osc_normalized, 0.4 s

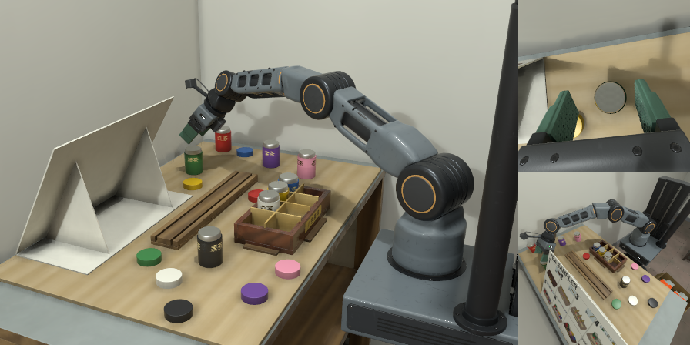R 753 -247 931, 65 3 -76, 3 -100 -1, 70. Base. Camera -63 1099 1444, 39 -84 -38, -91 -41 0

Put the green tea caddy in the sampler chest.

[0.060, -0.019, -0.024, -0.005, 0.008, -0.028, -0.48, 0.000, 0.000, 0.000]
